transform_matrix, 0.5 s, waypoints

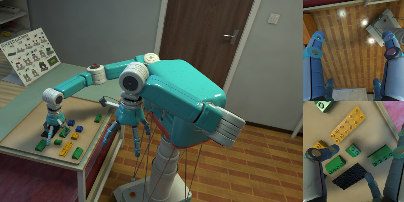R 604 -160 839, -1 0 -100, 84 -55 0, 74, tips 0 -43 123, 97 0 108, 0 43 123, -96 0 108. L 451 315 1179, 0 0 -100, 1 -100 0, 126, tips 0 73 123, 73 0 123, 0 -73 123, -73 0 123. Base. Camera 709 817 1702, -45 -70 -55, -88 46 14
right matrix: 0.548 0.836 -0.007 0.604 0.836 -0.548 -0.004 -0.160 -0.007 -0.003 -1.000 0.839; gripper: 0.074; thumb: 0.000 -0.043 0.123; index: 0.097 0.000 0.108; middle: 0.000 0.043 0.123; ring: -0.096 0.000 0.108
left matrix: 1.000 0.010 0.003 0.451 0.010 -1.000 0.005 0.315 0.003 -0.005 -1.000 1.179; gripper: 0.126; thumb: 0.000 0.073 0.123; index: 0.073 0.000 0.123; middle: 0.000 -0.073 0.123; ring: -0.073 0.000 0.123
base: 0.000 0.000 0.000

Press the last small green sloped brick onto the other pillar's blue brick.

right matrix: 0.556 0.831 -0.001 0.604 0.831 -0.556 -0.005 -0.161 -0.005 0.001 -1.000 0.810; gripper: 0.055; thumb: 0.000 -0.031 0.123; middle: 0.000 0.031 0.123
left matrix: 1.000 0.010 0.003 0.451 0.010 -1.000 0.005 0.314 0.003 -0.005 -1.000 1.179
